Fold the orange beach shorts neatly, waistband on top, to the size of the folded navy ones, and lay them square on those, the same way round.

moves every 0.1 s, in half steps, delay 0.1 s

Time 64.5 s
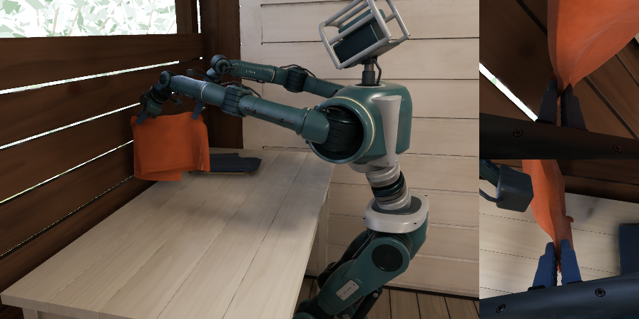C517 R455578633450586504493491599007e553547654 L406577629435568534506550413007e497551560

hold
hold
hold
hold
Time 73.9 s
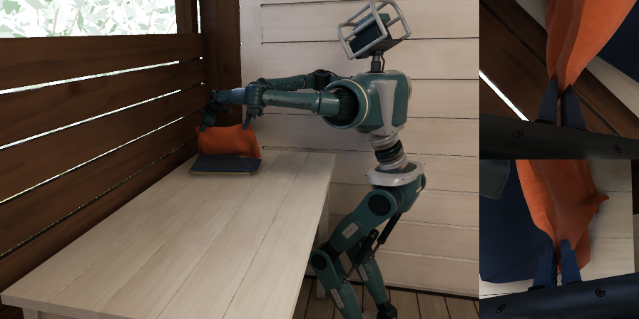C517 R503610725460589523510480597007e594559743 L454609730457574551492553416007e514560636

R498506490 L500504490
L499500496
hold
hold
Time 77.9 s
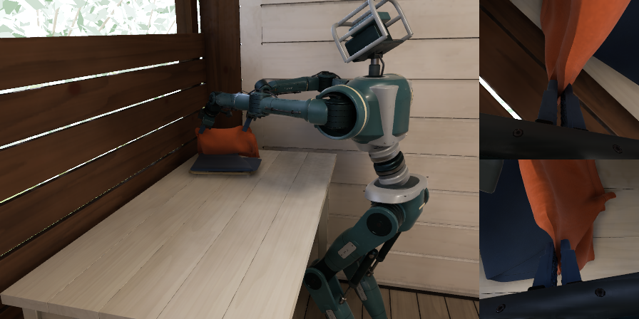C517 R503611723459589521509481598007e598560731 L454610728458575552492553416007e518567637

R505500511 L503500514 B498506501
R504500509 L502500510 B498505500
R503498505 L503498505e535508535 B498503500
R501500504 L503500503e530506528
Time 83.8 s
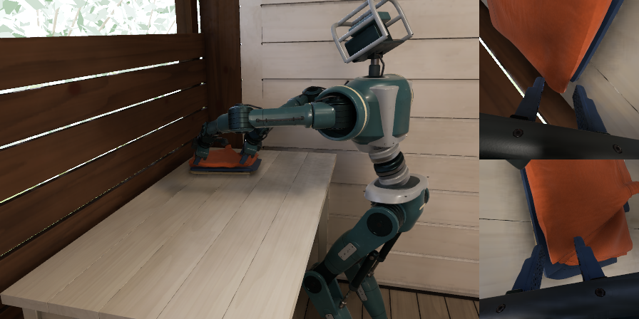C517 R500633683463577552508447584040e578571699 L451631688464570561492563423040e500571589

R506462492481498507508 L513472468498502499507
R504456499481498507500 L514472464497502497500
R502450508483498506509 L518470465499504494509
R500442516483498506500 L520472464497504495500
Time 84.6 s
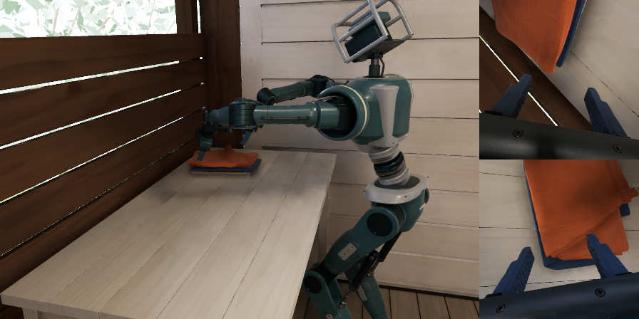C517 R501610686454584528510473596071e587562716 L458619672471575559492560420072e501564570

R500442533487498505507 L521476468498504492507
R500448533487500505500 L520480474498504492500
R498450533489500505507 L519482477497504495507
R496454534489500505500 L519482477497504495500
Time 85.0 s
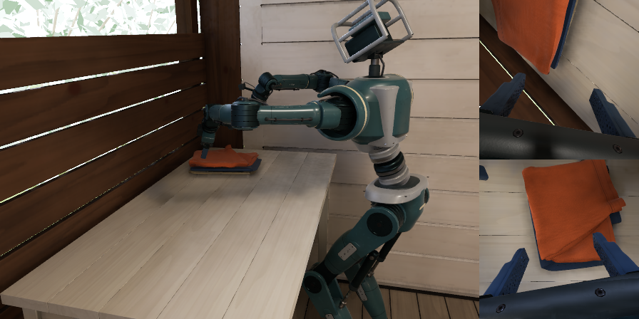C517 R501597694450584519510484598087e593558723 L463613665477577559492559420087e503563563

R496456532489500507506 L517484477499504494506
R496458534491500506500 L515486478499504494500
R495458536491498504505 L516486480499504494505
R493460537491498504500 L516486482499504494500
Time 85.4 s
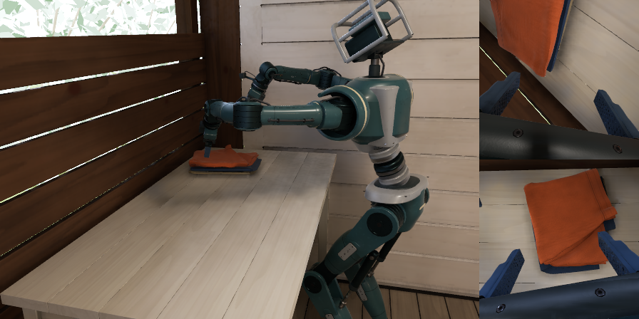C517 R500587701446583512510492599100e597556727 L466610660482579558492558419100e505562558

R493464539493500504505 L517490484499504494505
R493466539495500503500 L515492486499504496500
R492470535495500503500 L514492488499504496500
R495482522 L508494492
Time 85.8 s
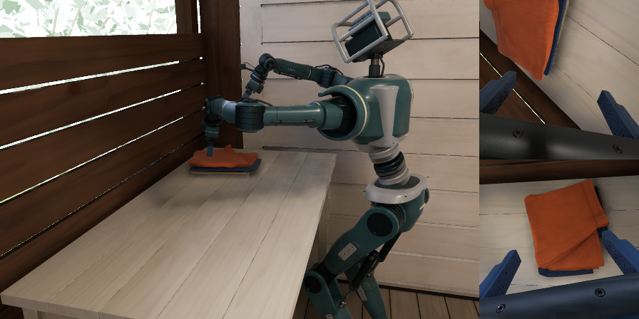C517 R499579710444582507510498600110e599554728 L470607656487580558492557419110e506562554

R498494509
hold
hold
R497506505500500502497 L496502507498500500496
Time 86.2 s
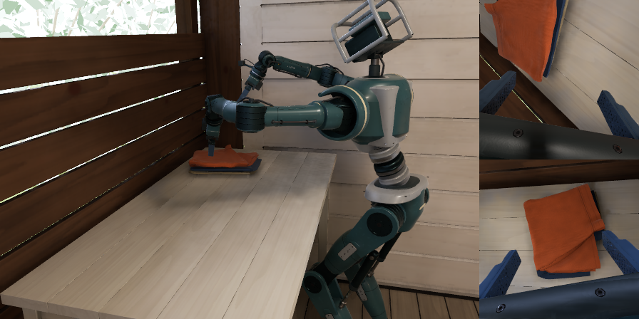C517 R498576713443582506510500600110e599553728 L471606655488581558492557419110e507562553

R495514512500502502489 L491504515497498503489
R491526521499502504500 L487506524495498503500
R486532526499504504488 L483506531493498504490
R482540533501504506500 L479508538491498506500
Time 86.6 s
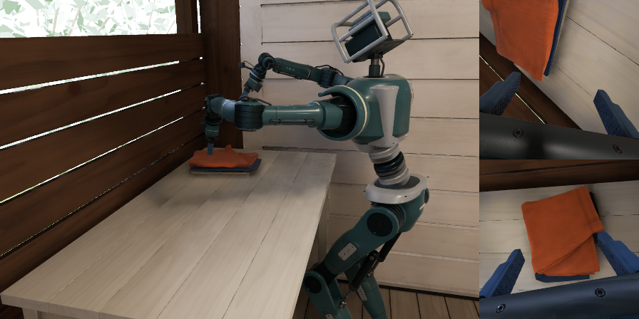C517 R497579716441581506511500599099e600555729 L469607658487582556491555417099e505561557

R480544536502504508488 L475510541490498509488
R481548540502504508500 L476510543490496509500e486486561
R479548538502504508488 L476512545489496507487e490486560
R478550536502504508500 L474514544489498507500e491494564
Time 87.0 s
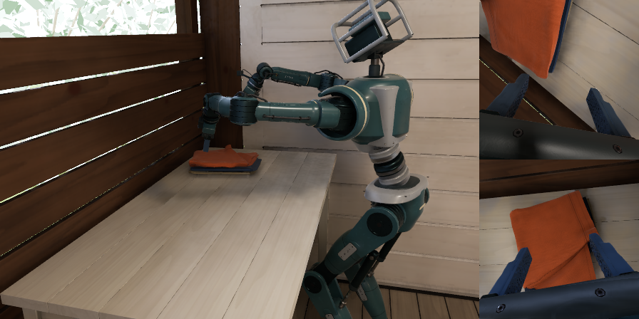C517 R493589723438578509514500599078e600561731 L465609667481585549490548413078e502559570

R480550534502504508487 L473516542490498509488e494496565
R480550534502506508500 L475518541490496509500
R482550533500506508487 L475518541490496509488
R482552533502504508500 L475522541489498507500
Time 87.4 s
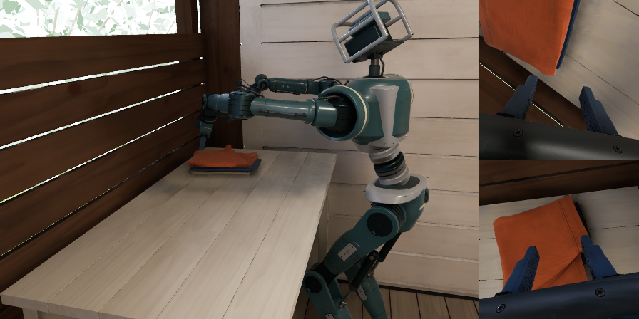C517 R488600731434574512517499599057e599568730 L459612677475587542490541409058e500558584

R481554531502504508488 L475524541489498507487
R481554530502504508500 L474526537490496509500
R480554528502504508488 L474530535490496509488
R482554525502504508500 L475532533490498509500
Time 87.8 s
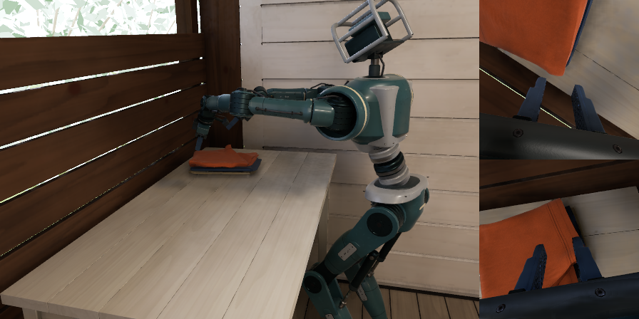C517 R484612738430570515520500598036e598575729 L453618686470589534490532406036e502560599

R483554525502506508490 L479534530490498509491
R486550520501504506500 L482532525489498507500
R487542514501504506497 L484528518491498506497
R490532509 L489522513495498505500
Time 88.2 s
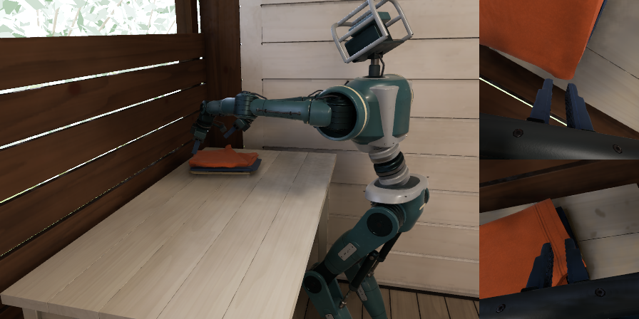C517 R480624743427566518523499597017e595582725 L449625693464590526490524403018e505565614

R495522505500502502500 L492516508497498503500
R497510503
hold
hold
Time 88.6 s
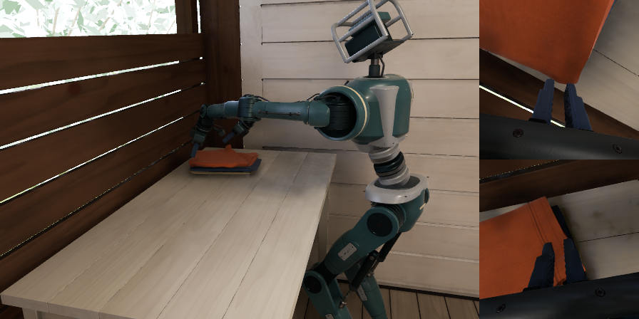C517 R479629745426565519525500597014e593584722 L447629695462590523491521403015e508568620

hold
L500500502
R502504501 L500504502
R502508501 L500508500
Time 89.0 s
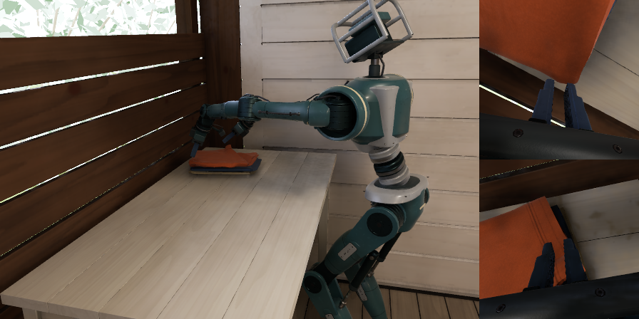C517 R479629745426564519525500597014e593584722 L447629695462589523491521403015e508568619

R500512500 L500508500
R500512500 L500508500
R502510500 L500510500
R502510501 L500510502
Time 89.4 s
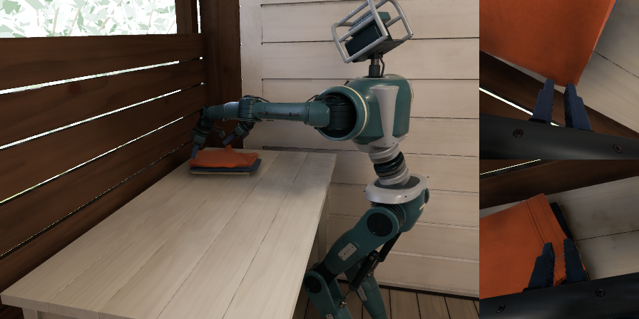C517 R479632745426565519525500597014e593585721 L447631695462589523491521403015e508569620

R502510501 L500510502
R500512500 L500508500
R500512500 L498508500
R502512500 L498508500
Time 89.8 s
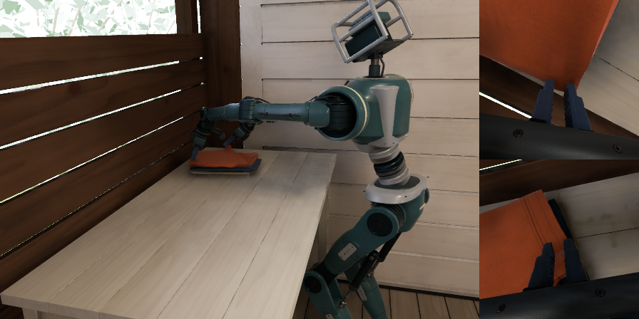C517 R479634745426565519525500597014e593586721 L447633695462589523491521403015e509570620

R502512500 L500508500
R502510500 L500508500
R500510500 L500510500
R500510502 L502510500
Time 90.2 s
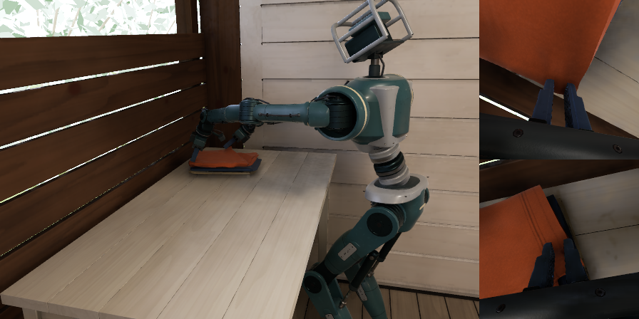C517 R480636745426565519525500597014e593588721 L447635695462589523491521403015e509571621

R502510500 L500510500
R502512500 L500508500
R502512501 L500508502
R500512500 L500508500
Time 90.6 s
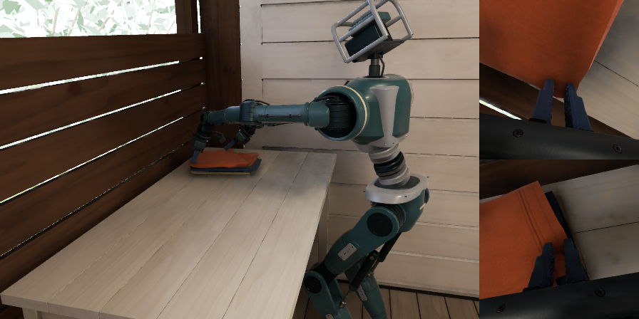C517 R480639745426565519525500597014e593589720 L447637695462589523491521403015e509573621

R500510500 L500508502
R502508500 L500506502
L500504502
hold
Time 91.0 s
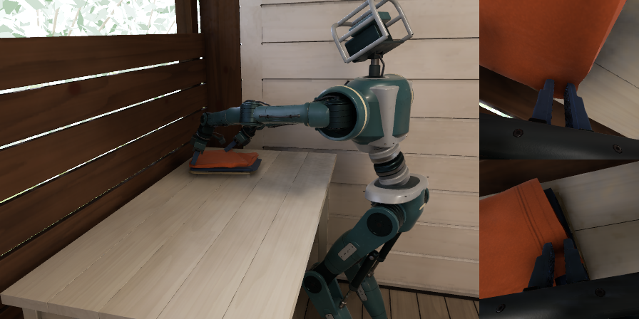C517 R480640745426564519525500597014e593590720 L447638695462589523491521403015e510574622

R500504500500500500500
hold
hold
R504504501 L500502500
R508504500
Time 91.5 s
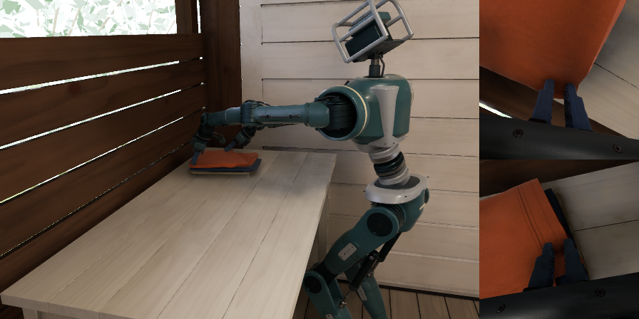C517 R480640745426564519525500597014e593590720 L447638695462589523491521403015e510574622

R510504500 L500502500500500502500
R510504500500500498500
R510504500
R510504500 L498500500
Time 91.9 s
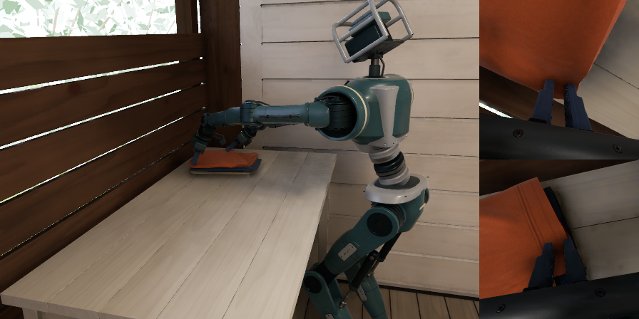C517 R482640745426564519525500597014e596590722 L447638695461589523490521403015e509573621

R511500501 L498498500
R509494502 L500494500
R506484500 L500486500
R506474499 L501478498
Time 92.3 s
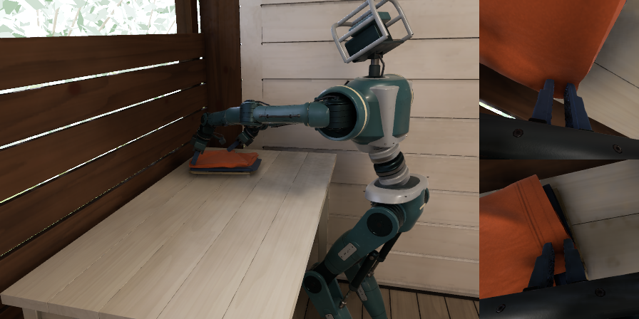C517 R484640745426564519525500597014e598590725 L447637695461589523490521403015e509573621

R503464497 L503468497502500500500
R503460497500500500507 L502462493504500499506
R505452495 L504460491504500499500
R508448490500498498517 L508460484505502497520
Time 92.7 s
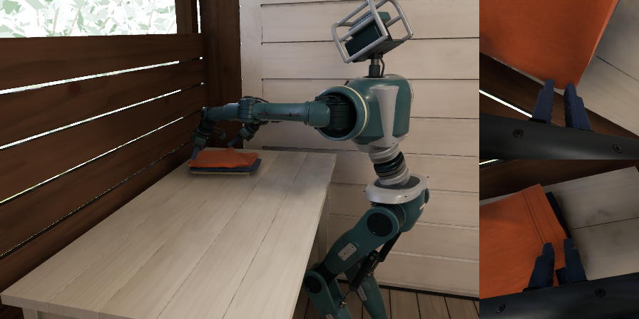C517 R485633744426564519525500597018e600587728 L447631695461589524490522403016e507569618

R511442487499496496500 L515456476509502496500
R512438481499496494520 L520454466511500495520
R513436478499496494500 L524456463511500493500
R512436474497496495518 L525460461511502493518
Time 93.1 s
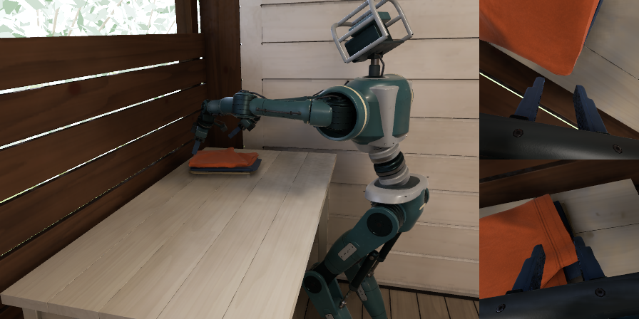C517 R487620742427566517523500597044e602581732 L450621689464588530490528405044e503562605

R512436474499496494500 L525466459513504493500
R514436472499496494516 L526468454512504491516e494484425
R515436468 L531470451512504489500e498484426
R516434463499496496515 L535472448512504489515
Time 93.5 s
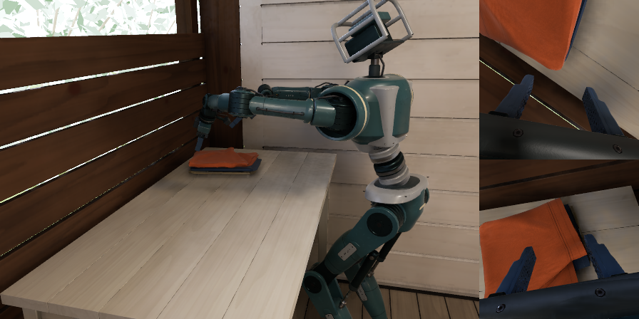C517 R490606736429569514520500598071e604573734 L456613680469587539490537408071e501558589

R515436461499496494500 L534476446510504489500
R515438461499496494512 L534478444510504489512
R513446462499496496500 L534478446510504489500
R512452464499498496507 L532480453508504490507
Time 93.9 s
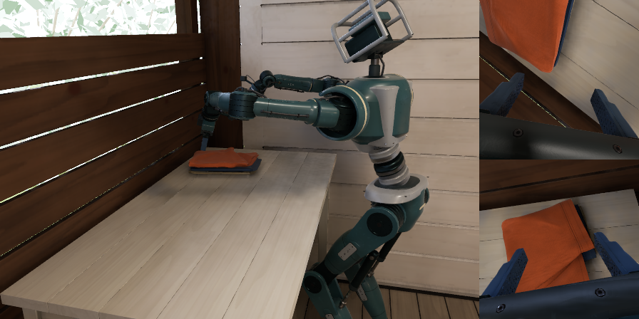C517 R493591728432572512517500598095e604566734 L463607668477585547491546412095e502557571

R513458468499498496500 L529482458506504492500
R512464472499498496505 L527482460507504494505
R510468475499498496500 L526482465505504495500
R508470475499498496503 L523484468505502495503
